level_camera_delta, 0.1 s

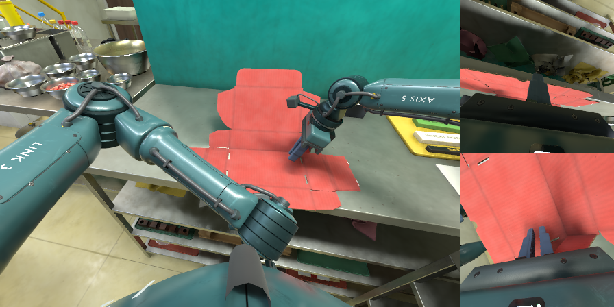R 181 380 394, -30 95 9, 27 -1 96, 11. L 61 416 232, 6 82 56, -99 0 11, 0. Base. Head 4 44. Camera 428, 0 69 72, 100 0 0

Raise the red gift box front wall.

R478515513498486493539 L500517498500500500501 B500500500
